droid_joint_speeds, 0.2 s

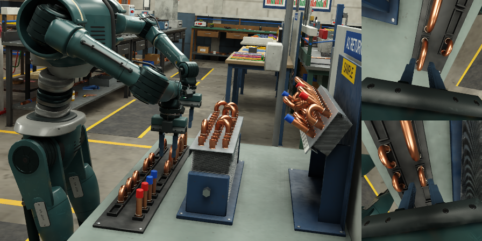R joints 65 5 -99 93 -116 81 3, 337 61 72, 0 0 -100, 100 0 0, 29. L joints 86 79 -117 115 -105 63 -50, 340 375 102, 0 0 -100, -100 -1 0, 29. Torso joints 484. Base. Camera 626 -1542 536, -15 97 -21, 98 17 6

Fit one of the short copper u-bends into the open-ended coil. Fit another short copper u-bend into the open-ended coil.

[-0.01, -0.01, -0.01, -0.02, -0.01, -0.01, 0.00, 0.74, -0.02, 0.00, -0.01, 0.00, -0.02, -0.03, 0.00, 0.73, 0.000, 0.000, 0.000, 0.00]
